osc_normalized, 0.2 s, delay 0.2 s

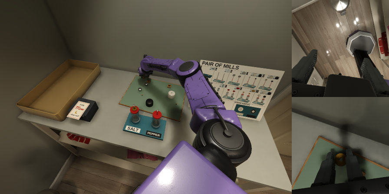R 671 -562 43, 45 -23 -87, -45 -89 0, 25. L 364 433 458, 0 0 -100, 0 -100 0, 94. Base. Head -43 50. Camera 107 -54 682, 47 -44 -76, -69 -73 0

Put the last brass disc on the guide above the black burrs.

[-0.197, 0.123, 0.097, 0.001, 0.000, -0.212, 0.68, 0.000, 0.000, 0.000, 0.000, 0.000, 0.000, -1.00, 0.000, 0.000, 0.000, 0.000, 0.000]
